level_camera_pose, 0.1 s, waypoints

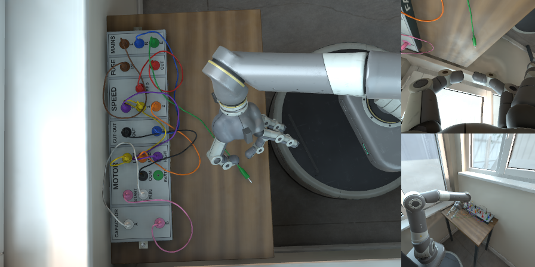R 84 1225 81, 15 80 -58, 90 13 41, 17, tips 0 -21 158, 30 125 157, 0 19 160, -30 124 157. Base. Camera 1373, -1 99 12, 100 1 0
R521806270515580442590513541017t500500500i500500500m500500500r500500500 B500500500

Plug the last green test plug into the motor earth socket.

R523820266519579441594502533017t500501500i500499500r500499501 B500500501
